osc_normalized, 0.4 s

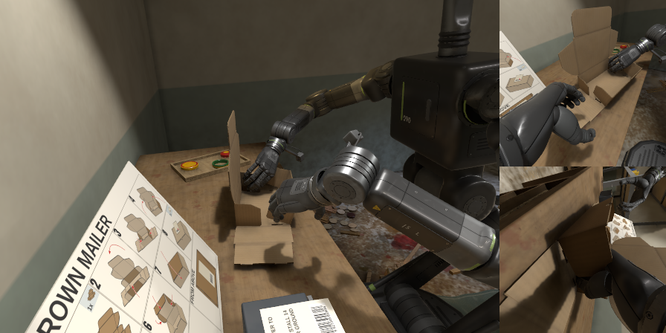R 521 -152 820, 69 1 -72, 3 100 5, 0, tips 15 45 122, 17 57 126, 5 54 125, -12 50 122, -28 50 109. L 444 177 916, -21 -46 -86, -84 54 -9, 61, tips 15 -9 124, 21 -84 125, 4 -85 125, -13 -85 122, -28 -87 110. Base. Camera 595 757 1277, -7 -92 -39, -99 10 -6

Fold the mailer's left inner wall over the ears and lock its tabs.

[0.002, -0.004, 0.034, 0.223, -0.028, 0.006, 1.00, 0.000, 0.000, 0.000, 0.000, 0.000, 0.000, 0.000, 0.000, 0.000, 0.000, 0.000, 0.000, 0.000, 0.000, 0.000, -0.047, 0.317, -0.124, -0.437, 0.247, 0.265, -0.26, 0.000, 0.000, 0.000, 0.000, 0.000, 0.000, 0.000, 0.000, 0.000, 0.000, 0.000, 0.000, 0.000, 0.000, 0.000, 0.000, 0.000, 0.000]
